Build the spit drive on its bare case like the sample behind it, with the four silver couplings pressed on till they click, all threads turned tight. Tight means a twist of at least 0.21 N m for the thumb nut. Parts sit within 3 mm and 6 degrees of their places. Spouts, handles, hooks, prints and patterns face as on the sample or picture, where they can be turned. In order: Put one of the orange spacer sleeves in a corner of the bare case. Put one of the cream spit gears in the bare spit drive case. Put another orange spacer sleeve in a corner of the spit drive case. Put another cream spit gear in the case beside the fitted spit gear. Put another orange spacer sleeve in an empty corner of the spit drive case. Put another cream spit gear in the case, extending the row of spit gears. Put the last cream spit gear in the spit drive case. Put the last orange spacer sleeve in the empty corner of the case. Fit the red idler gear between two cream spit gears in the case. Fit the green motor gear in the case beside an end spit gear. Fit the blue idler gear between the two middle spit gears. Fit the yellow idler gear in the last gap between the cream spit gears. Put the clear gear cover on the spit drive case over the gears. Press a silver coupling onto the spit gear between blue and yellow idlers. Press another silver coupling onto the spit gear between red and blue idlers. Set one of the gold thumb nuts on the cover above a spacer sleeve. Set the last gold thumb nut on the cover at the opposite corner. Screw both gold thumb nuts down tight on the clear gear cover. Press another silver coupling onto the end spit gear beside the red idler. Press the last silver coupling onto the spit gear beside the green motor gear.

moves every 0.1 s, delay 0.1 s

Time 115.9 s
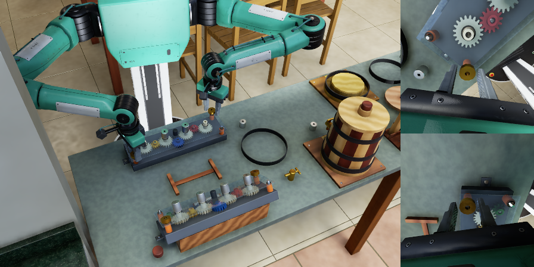C546 R443760467499600500433499574038e353690479 L511760521499600501411499546038e598692553

R499499500500449500500 L499499501500449499500
R499499500500449500500 L499499500500449500500
R500499501500449500500e500498500 L500499501500449500500
R500499501500449500500 L500499501500449500500e500502500
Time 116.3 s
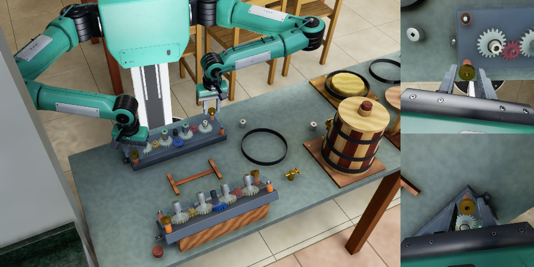C546 R443760467500600500400500505038e353691479 L511760521499600501405500469038e598693553

R500499501500449500500 L500499501499449500500
R499500501500449500500 L499500501499449499500
R499501502500453500500 L499500501500453500500e499503499
R499499501500471500500 L499499500500471500500
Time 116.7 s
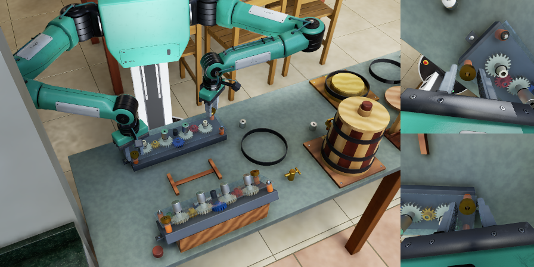C546 R443760467500600500425500433038e353689479 L511760521500600501454500411038e598694553

L500499501500490500500
hold
hold
R499499500500500500482 L499499501500500500482
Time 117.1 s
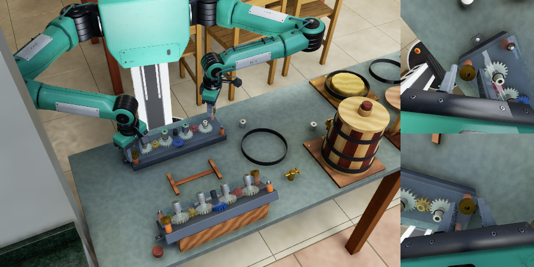C546 R443760467500600500438500422038e353690479 L511760521499600501470501405038e598694553

hold
R500499501
hold
R499499500499504500500 L500499501500504500500
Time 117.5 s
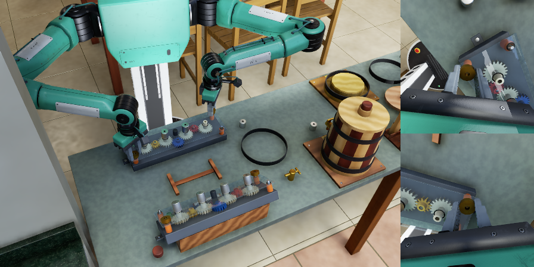C546 R443760467500600501438500422027e353690479 L511760521499600501470501405027e598694553

R499499500499522500500 L500499501500522500500
R499499500500541500504 L500499501500541500504
R499499500500549500500 L500499501500550500500e499497498
R499499500500551500500 L500499501500551500500
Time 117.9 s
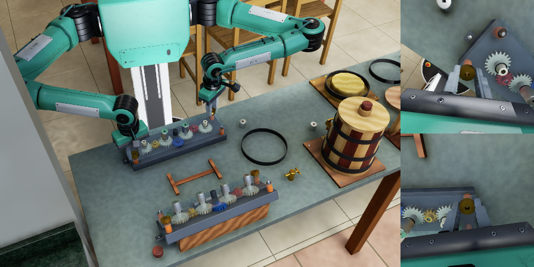C546 R443760467500600500411500454027e353690479 L511760521499600501433500426027e598694553

R499499501500552500500 L500499501500551500500e499495499
R499499501500552500500 L500499501500551500500
R499499501500551500500e501499500 L500499501500551500500
R499499501500551500500 L500499501500551500500e499496499
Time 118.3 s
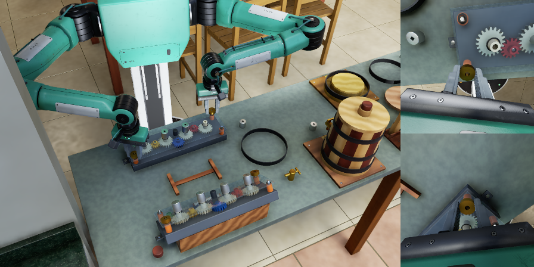C546 R443760467500600500405500531027e353691479 L511760521500600500400500495027e598692553

R500499500500551500500 L499499501500551500500
R500499500500551500500 L499500501501551500500
R500499500500551500500 L499500501501551500500
R500499500500551500500 L499500501500551501500e499498500
